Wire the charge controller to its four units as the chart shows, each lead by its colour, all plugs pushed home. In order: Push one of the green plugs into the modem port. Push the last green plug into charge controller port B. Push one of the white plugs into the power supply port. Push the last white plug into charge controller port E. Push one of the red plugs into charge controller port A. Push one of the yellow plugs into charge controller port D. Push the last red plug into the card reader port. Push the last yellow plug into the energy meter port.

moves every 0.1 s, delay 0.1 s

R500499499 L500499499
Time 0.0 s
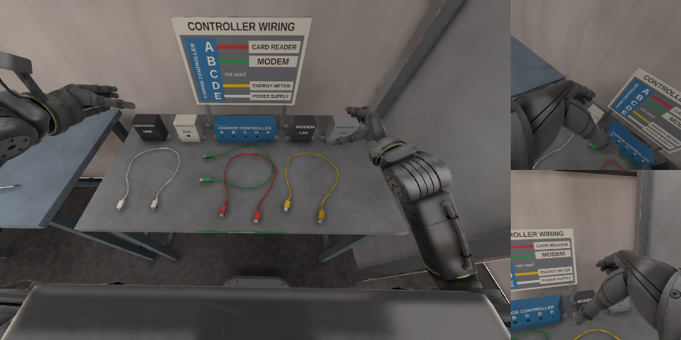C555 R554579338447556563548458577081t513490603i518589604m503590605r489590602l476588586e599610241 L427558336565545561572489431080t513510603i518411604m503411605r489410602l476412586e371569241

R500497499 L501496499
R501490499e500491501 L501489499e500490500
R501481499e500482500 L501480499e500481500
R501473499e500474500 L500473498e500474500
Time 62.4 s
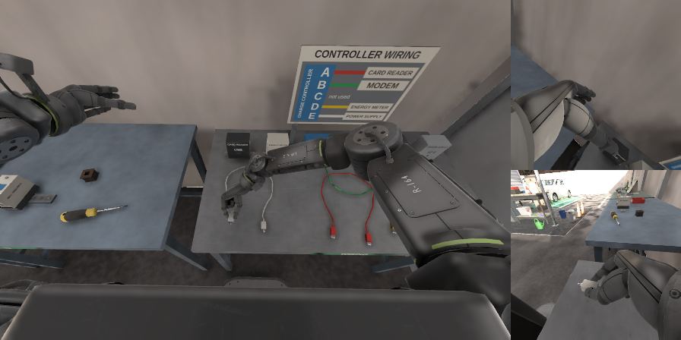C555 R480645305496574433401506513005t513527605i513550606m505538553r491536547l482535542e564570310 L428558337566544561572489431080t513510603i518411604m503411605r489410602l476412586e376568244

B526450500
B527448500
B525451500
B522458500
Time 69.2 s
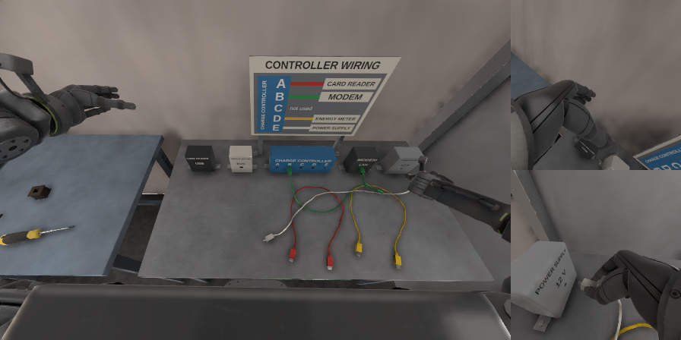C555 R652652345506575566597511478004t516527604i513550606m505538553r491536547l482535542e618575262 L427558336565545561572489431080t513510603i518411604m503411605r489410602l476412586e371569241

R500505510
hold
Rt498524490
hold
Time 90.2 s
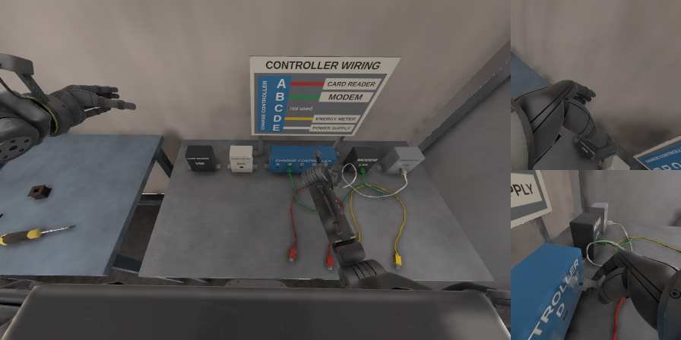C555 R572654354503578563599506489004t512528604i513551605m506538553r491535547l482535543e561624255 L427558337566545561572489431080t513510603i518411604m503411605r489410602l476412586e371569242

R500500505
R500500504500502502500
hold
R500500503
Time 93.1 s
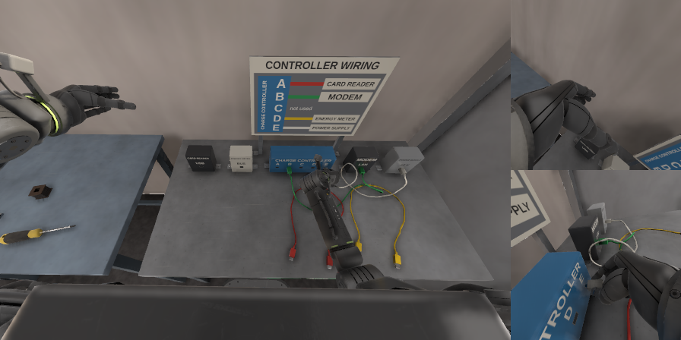C555 R571654357504559581599511487000t504533602i513554606m506538553r491536547l482535543e560625250 L427558337565545561572489431080t513510603i518411604m503411605r489410602l476412586e371569242

R497501506522499500500
R497501506517498500500
hold
R497499507
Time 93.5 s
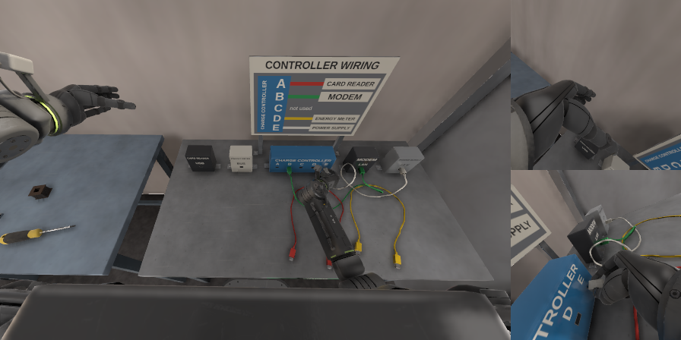C555 R571654357504541591599513490000t502534601i513554606m506538553r491536547l482535543e561625247 L427558337565545561572489431080t513510603i518411604m503411605r489410602l476412586e371569242

hold
hold
hold
R496497508
R496496509
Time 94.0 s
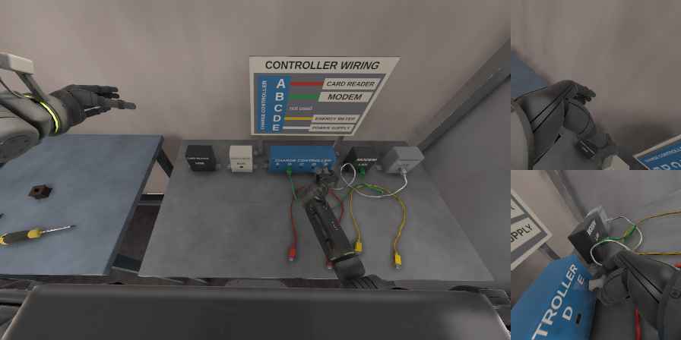C555 R571654357504539592599513491000t502534601i513554606m506538553r491536547l482535543e561626247 L427558337565545561572489431080t513510603i518411604m503411605r489410602l476412586e371569242

R496496511
R496496512t515529485
hold
hold
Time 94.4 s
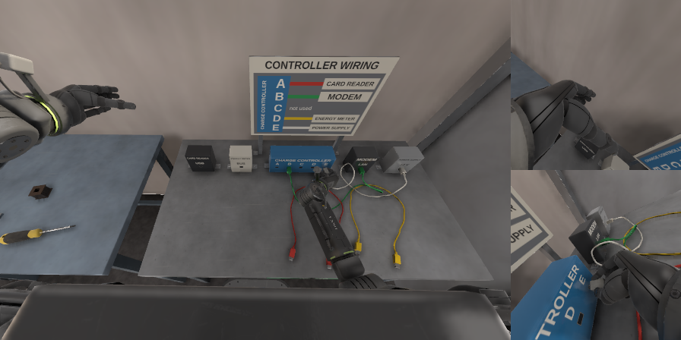C555 R571653358504539592599513490000t499536600i513554606m506538553r491536547l482535543e560625248 L427558337565545561572489431080t513510603i518411604m503411605r489410602l476412586e371569243

hold
hold
R496498510
R495498511
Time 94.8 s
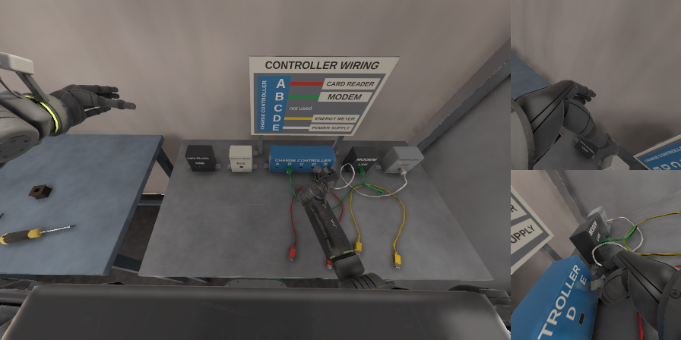C555 R571653358504539592599513490000t498536600i514553606m506538553r491536547l482535543e560625248 L427558337565545561572489431080t513510603i518411604m503411605r489410602l476412586e371569243

R495498512
R496499513
R496499513
hold
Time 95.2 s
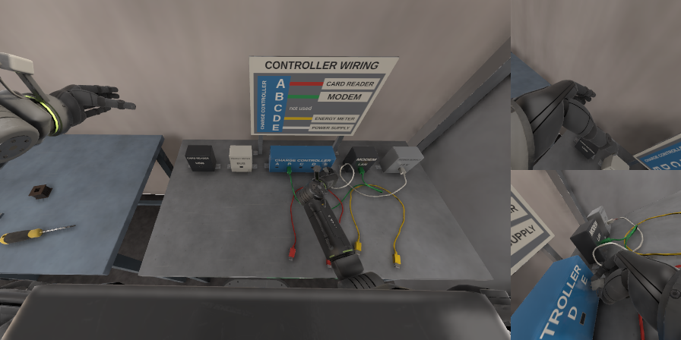C555 R570653358504539592599513490000t497537599i514553605m506538553r491536547l482535543e560625249 L427557337565544561572489431080t513510603i518411604m503411605r489410602l476412586e371569243

hold
hold
R495499513
R495500513
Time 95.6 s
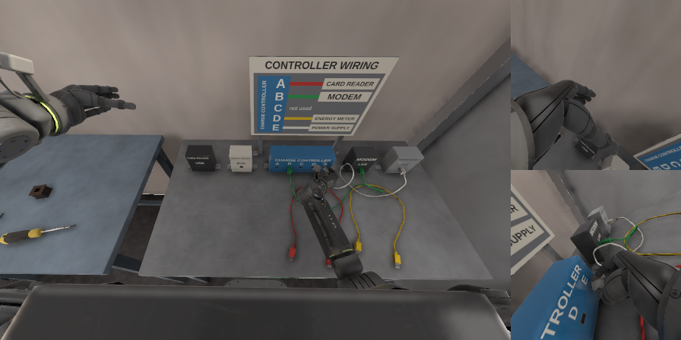C555 R570653359504539592599513490000t497537599i514553605m506538553r491536547l482535543e560625249 L427557337565544561572489431080t513510603i518411604m503411605r489410602l476412586e371569243

R495500514
R495500515
hold
R495500515
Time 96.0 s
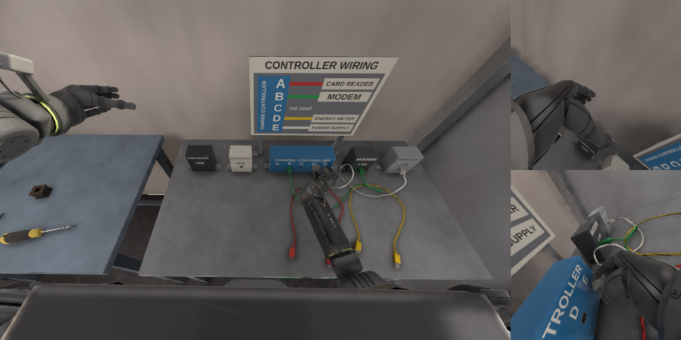C554 R570653359504539592599513490000t496538599i514553605m506538553r491536547l482535543e560625250 L427557337565544561572489431080t513510603i518411604m503411605r489410602l476412586e371569244

hold
hold
R496501515
R496502516
R496502517
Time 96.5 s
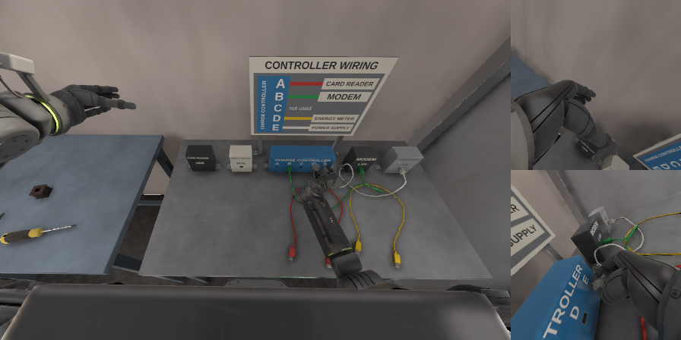C554 R570653360504540592599513490000t496538599i514553605m506538553r491536547l482535543e559625251 L427557337565544561572489431080t513510603i518411604m503411605r489410602l476412586e371569244

R495503518
hold
R495502518
hold
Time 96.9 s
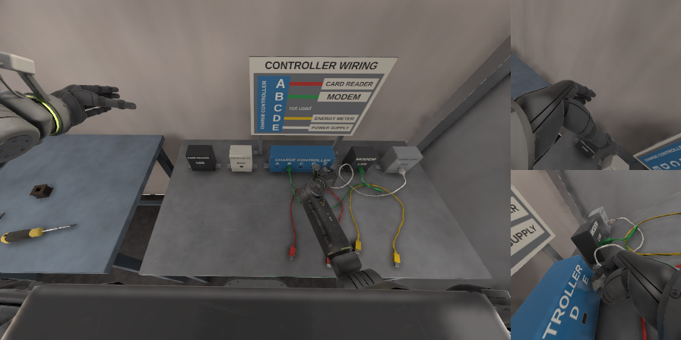C554 R570653360505540592599512490000t496538599i514552605m506538553r491536547l482535543e559625252 L427557338565544561572489431080t513510603i518411604m503411605r489410602l476412586e371569245

hold
R496502517495498501500
R496501516488498501500
R496501516482498501500
R496502514480498501500
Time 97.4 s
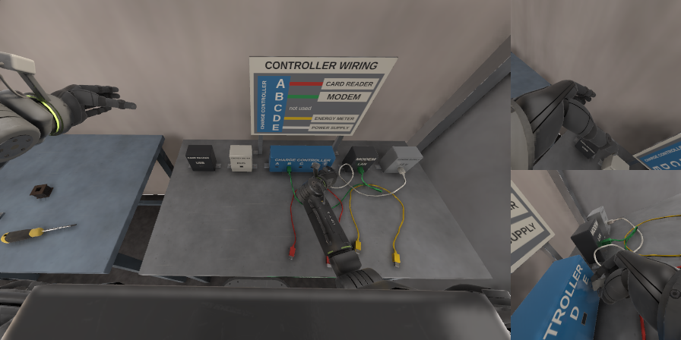C554 R571653360505547588599512488000t496538599i515552605m506538553r491536547l482535543e559625253 L427558338565544561572489431080t513510603i518411604m503411605r489410602l476412586e371568244

R496503513479498502500
R497504512479497502500e499494522
R497505510478497502500e500493523
R497506509479497502500
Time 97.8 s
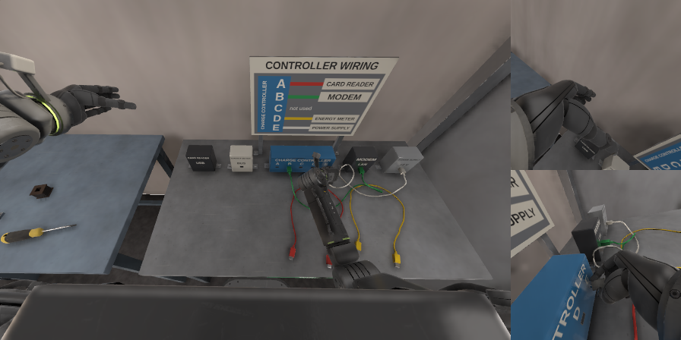C554 R571652360505566575598510485000t497537599i515552605m506538553r491536547l482535543e558624258 L427558337565544561572489431080t513510603i518411604m503411605r489410602l476412586e371569244

R496507509484497502500
R496507508
hold
R496509507498498501500
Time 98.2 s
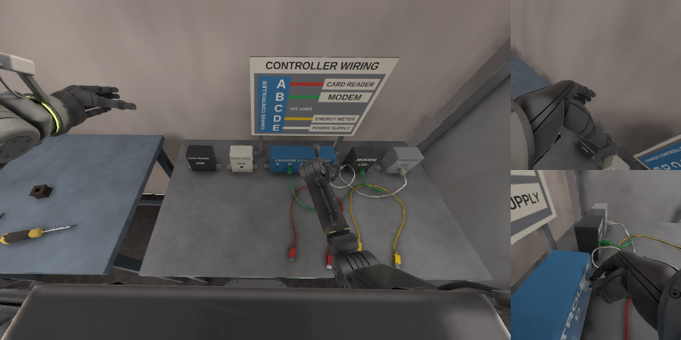C555 R571652359504577564599508485000t497537599i515552605m506538553r491536548l482535543e558623261 L427558337565544561572489431080t513510603i518411604m503411605r489410602l476412586e371569243

hold
hold
hold
R497506505t518523488i503466481l500500501
R497504503t516509497i502479491m500499504r500498502l501498502
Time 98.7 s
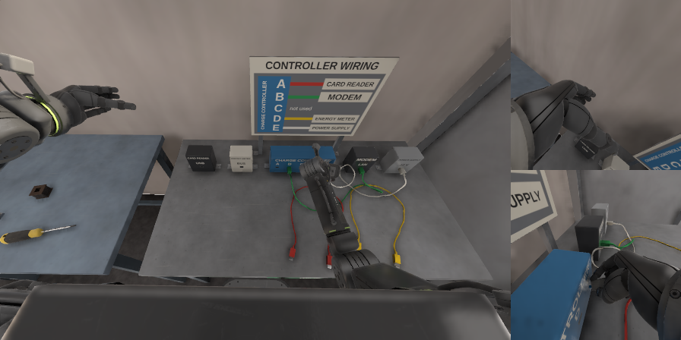C555 R571652359504577563599507485000t497537599i515552605m506538553r491536548l482535543e558622262 L427558337566544561572489431080t513510603i518411604m503411605r489410602l476412586e371569243

R498503503t512492504i499496499m500498507r500498505l501499504
R498504502t511486504i499504500m500500506r500497505l501498506
R499506498499496499500t514487504i500504500m500500503r500499507
R501507491499493496500t510490502m500500502r500500505
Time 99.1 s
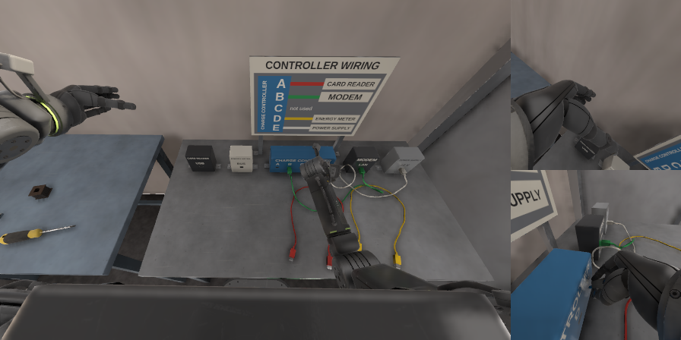C555 R571652358503578563599508486006t507528603i514556605m506537559r492534552l482533547e558623259 L427558337565545561572489431080t513510603i518411604m503411605r489410602l476412586e371569242

R502511481499491494500t505496501m500500503r500500504
R502514474499491494500t501500500l500500501
R502510477500493496500i500499500r499500500
Rt499501500r500500499
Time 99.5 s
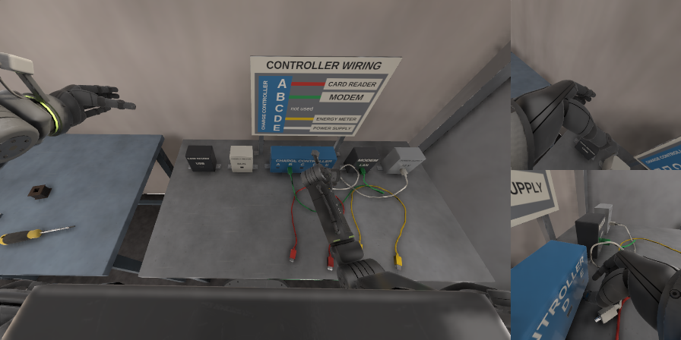C555 R571656352502579562600502495013t514521604i513558605m506537562r492534557l482532550e562624250 L427558336566545561572489431080t513510603i518411604m503411605r489410602l476412586e371569241

Ri500499500
Ri500499500r500500499
hold
hold
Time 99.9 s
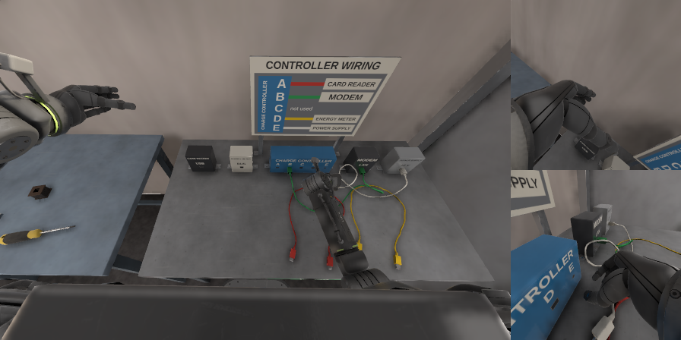C555 R571657350501578562600501497012t513522604i513557605m506537562r492534556l482532550e563625249 L427558336566545561572489431080t513510603i518411604m503411605r489410602l476412586e371569241

R501500498
hold
R501500498500498500500t500495500i500504500
R501500497500494500500
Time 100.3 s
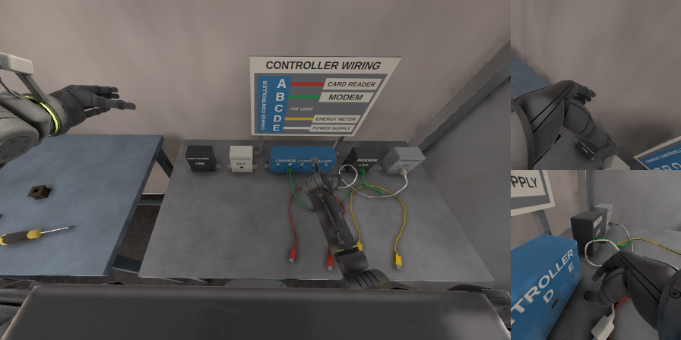C555 R571657350501578562600501497012t513522604i513557605m506537562r491534556l482532550e563625249 L427558336566545561572489431080t513510603i518411604m503411605r489410602l476412586e371569241

R502500495501489500500i500504500
R502499493502483500500e526498482
R502499492502479501500e533496479
R502499491502477501500e536493479
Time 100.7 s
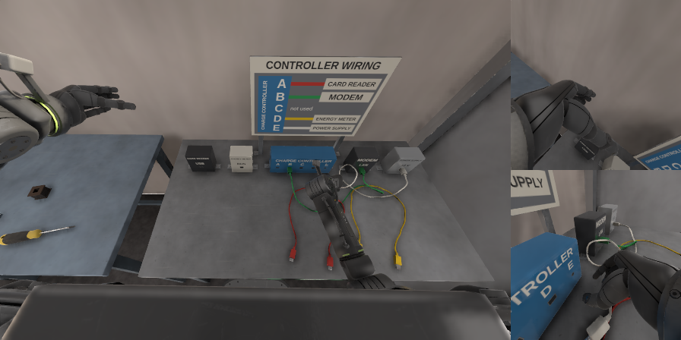C555 R571657349493578562599500510019t513517604i513561605m506537562r491534556l482532550e570624244 L427558336566545561572489431080t513510603i518411604m503411605r489410602l476412586e371569241

R502499491502477501500e536490480
R502499491502477501500
R502499491501477501500
R501499491501476501500
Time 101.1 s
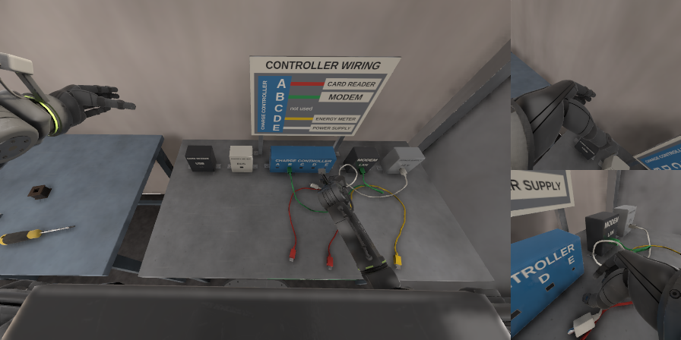C555 R571657346477577560594501535019t513517604i513561605m506537562r491534556l482532550e581621238 L427558336566545561572489431080t513510603i518411604m503411605r489410602l476412586e371569241

R502499491502476501500
R502499491502476501500
R502499492502476501500
R501499492502477501500
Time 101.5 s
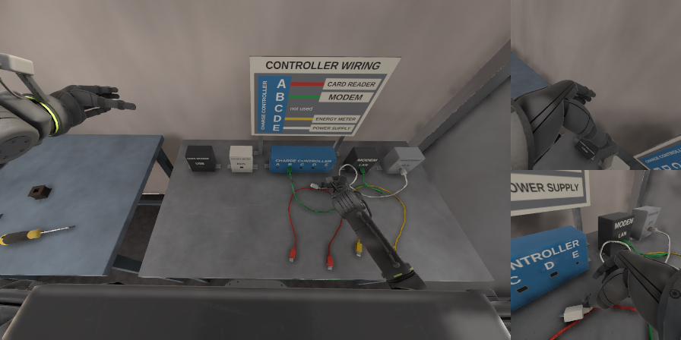C555 R571656343461575553581501559019t513517604i513561605m506537562r491534556l482532550e593614234 L427558336566545561572489431080t513510603i518411604m503411605r489410602l476412586e371569241

R501499492501477501500
R501499492501477501500
R502499493501478501500
R502499493501480501500
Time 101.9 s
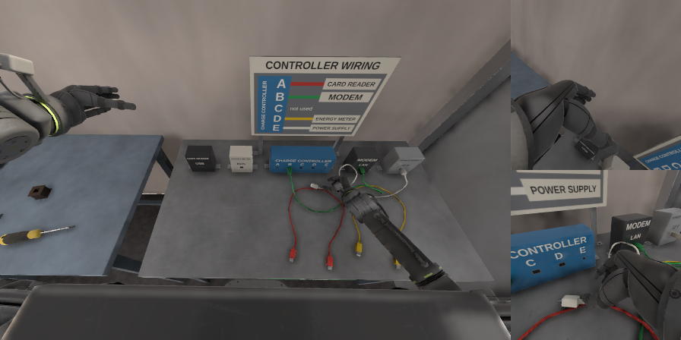C555 R570656341448574542563500578019t513517604i513561605m506537562r491534556l482532550e604605236 L427558337566545561572489431080t513510603i518411604m503411605r489410602l476412586e371569241

R502499492501484501500
R501498489501490501500
R501498488
hold
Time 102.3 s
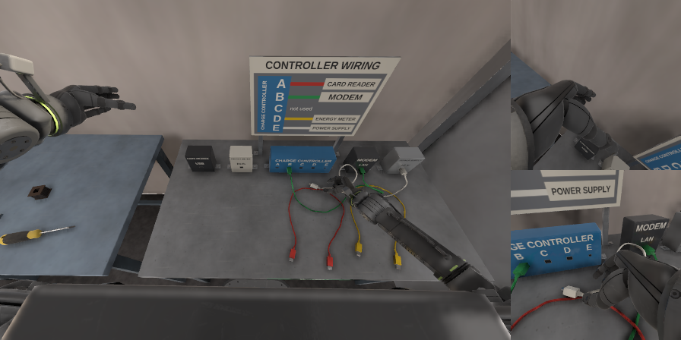C555 R570656338441573534549500587019t513517604i513561605m506537562r491534556l482532550e610599237 L427558336565545561572489431080t513510603i518411604m503411605r489410602l476412586e371569241

R500499495500499500500
hold
hold
hold
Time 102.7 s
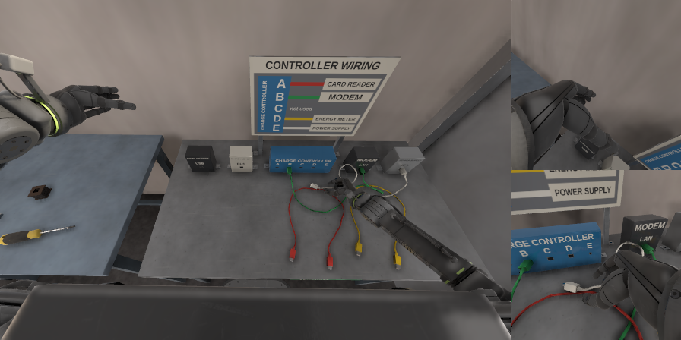C555 R570656337441573533548500587019t513517604i513561605m506537562r491534556l482532550e611598236 L427558337565545561572489431080t513510603i518411604m503411605r489410602l476412586e371569241

hold
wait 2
R497500501498501502500
R493501503495503503500
R489503506491505505500e499500516
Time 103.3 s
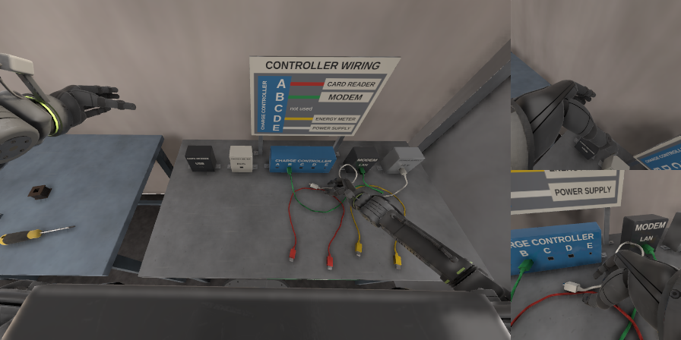C555 R570656337440573533549501587019t513517604i513561605m506537562r491534556l482532550e611598237 L427558337565545561572489431080t513510603i518411604m503411605r489410602l476412586e371569241

R485504508488506506500
R484506509486507507500
R483508509486507507500
R486509508489506506500
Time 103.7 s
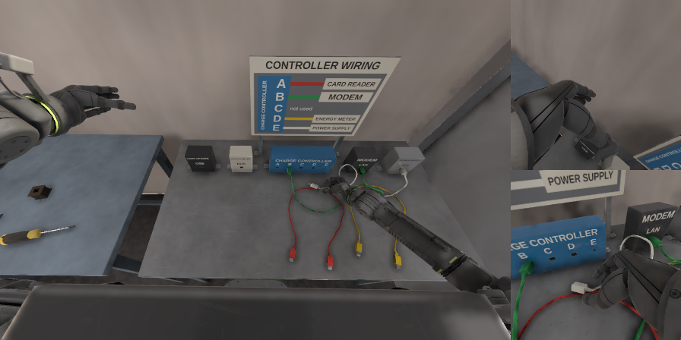C555 R565658339437573527554516583019t513517604i513561605m506537562r491534556l482532550e609599244 L427558336565545561572489431080t513510603i518411604m503411605r489410602l476412586e371569241

R489510506
R492509504496502502500
R495507502
R496504500
